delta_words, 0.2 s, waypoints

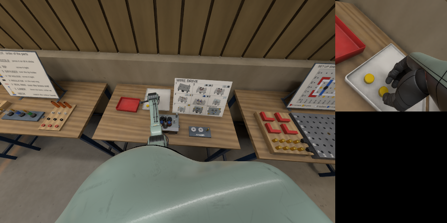R -136 836 646, 0 100 0, -9 0 100, 22, tips 20 37 148, 30 78 150, 8 79 150, -13 49 79. Base. Head -26 56. Camera 888, 0 83 56, 100 0 0

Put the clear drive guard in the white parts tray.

R right 10 up 39 near 18 tipnear 1 cw 1 close 9t500509498i500496499m500496499r500500498 B500500500 E501500
